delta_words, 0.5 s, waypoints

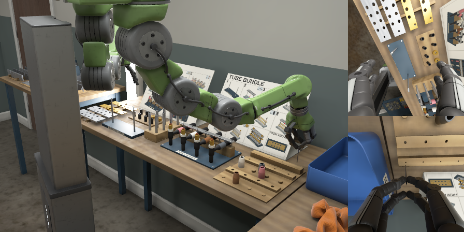R 469 561 1186, 25 94 24, -71 0 71, 0, tips 18 -6 147, 18 9 147, -18 7 146, -18 -7 146. L -257 460 1661, 0 100 0, 92 0 40, 126, tips 18 74 147, 18 -74 147, -18 -74 147, -18 74 147. Base. Camera 1529, 0 35 93, 100 0 0

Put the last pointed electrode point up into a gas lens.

R left 12 up 65 away 3 tipaway 0t500503499i500495498m500498500r500501500 L right 0 B500500500
